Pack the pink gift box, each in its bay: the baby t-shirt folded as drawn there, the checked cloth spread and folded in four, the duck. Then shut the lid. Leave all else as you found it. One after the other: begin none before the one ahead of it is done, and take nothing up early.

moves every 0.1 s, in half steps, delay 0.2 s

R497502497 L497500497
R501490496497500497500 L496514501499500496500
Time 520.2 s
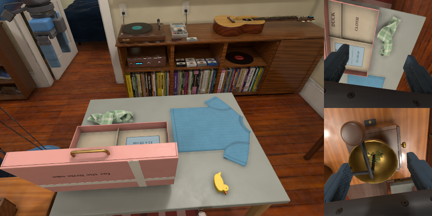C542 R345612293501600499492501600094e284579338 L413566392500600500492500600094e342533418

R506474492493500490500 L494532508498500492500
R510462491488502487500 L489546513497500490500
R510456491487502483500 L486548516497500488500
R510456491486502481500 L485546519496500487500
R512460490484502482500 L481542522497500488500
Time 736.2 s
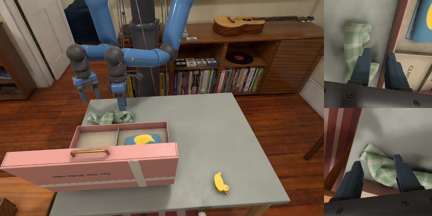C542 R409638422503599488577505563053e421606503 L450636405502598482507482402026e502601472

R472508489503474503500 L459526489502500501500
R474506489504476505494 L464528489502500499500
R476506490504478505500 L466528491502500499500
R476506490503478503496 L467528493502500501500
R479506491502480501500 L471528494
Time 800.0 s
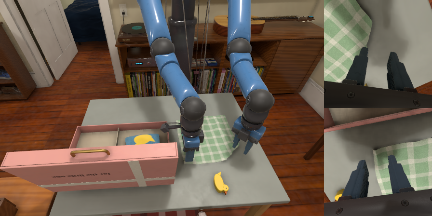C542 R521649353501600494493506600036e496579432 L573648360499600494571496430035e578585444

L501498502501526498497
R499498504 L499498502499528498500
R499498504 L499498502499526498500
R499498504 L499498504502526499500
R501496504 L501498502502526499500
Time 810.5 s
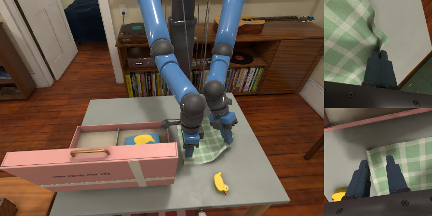C542 R520647356500600495493505600030e496581434 L564650369535586464560449438002e569600466

L497512503494500493500
L497512503494500493500
L497512505495500495500
L494512508
L492512508
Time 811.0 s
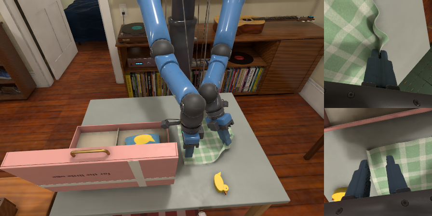C542 R520647356500600495493505600030e496581434 L563653370541582459557442441002e568601469

L492512508
L492510508500500500510
L495504505503500503508
L499498502506500507521
L500494500508500508500
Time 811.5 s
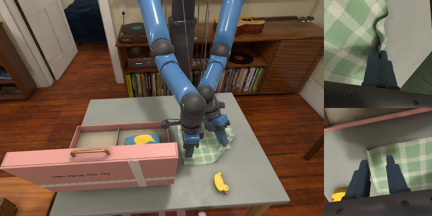C542 R520647356500600495493505600030e496581434 L562656372541581458556441442002e567602470

L500492500510500507519
L500490500511500509500
L500488500510500512500
L500486500511500511500
L502484499511500511500
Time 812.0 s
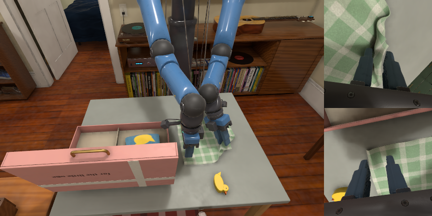C542 R520647356500600495493505600030e496581434 L561655372536586464560449438021e568601468

L503484497511500511500
L503482497511500511500
L503484497513500511500
L503486497514500513500
L505488495512500513500
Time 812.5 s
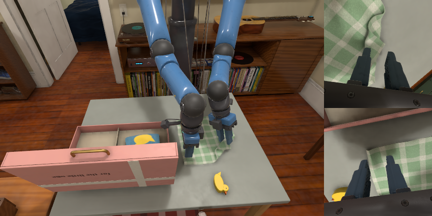C542 R520647356500600495493505600030e496581434 L562651372525593474565464433026e570599463

L505490495511500511500
L507490494511500511500
L510492491511500511500
L511494489511500511500
L511494489511500511500
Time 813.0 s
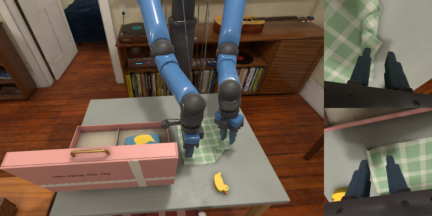C542 R520647356500600495493505600030e496581434 L563648370514598486568480430026e572595457

L512494490511500509500
L511494489509500510500
L511496489508500508500
L510498491508500506500
L505498495
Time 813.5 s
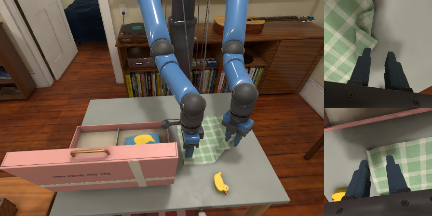C542 R520647356500600495493505600030e496581434 L566646367504600496569495428026e575589449

L502498499501500502500
hold
hold
L503506503498500499500
L507514504495500495500
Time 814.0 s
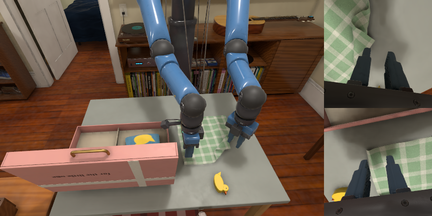C542 R520647356500600495493505600030e496581434 L568646366500600500569499428026e576587446

L507518504494498493500
L507520504494498493500
L507522504494500493500
L505524503494500493500
L501524502
